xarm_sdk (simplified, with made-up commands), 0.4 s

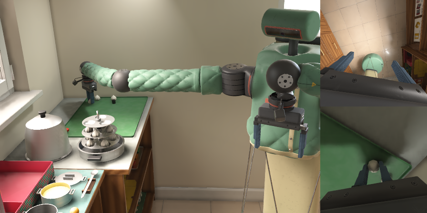R 31 -1212 24, 0 0 -100, -35 -94 0, 31. L 685 132 323, 0 0 -100, 0 -100 0, 110. Base. Camera 1647 388 830, -77 -52 -36, -54 84 -5
right.set_servo_cartesian([30.5, -1212.0, 24.4, -179.8, 0.3, -20.3])
right.set_gripper_position(239)
left.set_servo_cartesian([685.4, 131.9, 322.7, -179.9, 0.1, 0.0])
left.set_gripper_position(850)
base.move(0.0, 0.0, 0.0)

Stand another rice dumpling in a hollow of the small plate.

right.set_servo_cartesian([29.9, -1212.0, 38.2, -179.9, 0.3, -20.3])
right.set_gripper_position(221)
left.set_servo_cartesian([685.5, 131.8, 322.6, -179.9, 0.1, 0.0])
